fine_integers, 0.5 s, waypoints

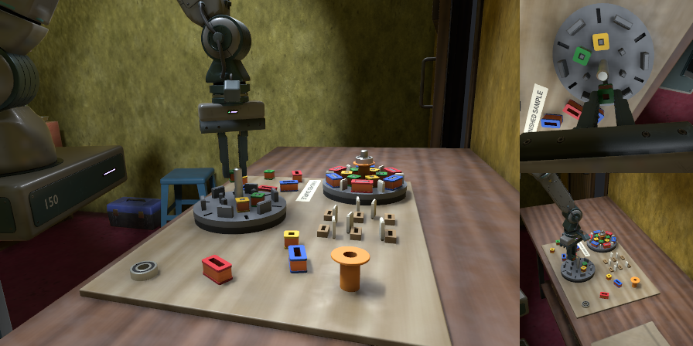R 464 31 884, -1 0 -100, -95 -30 1, 20. Camera 579 -613 1042, -10 96 -25, 99 9 -5
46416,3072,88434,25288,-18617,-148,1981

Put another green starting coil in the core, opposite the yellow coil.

46433,3099,87578,25302,-18615,-137,0
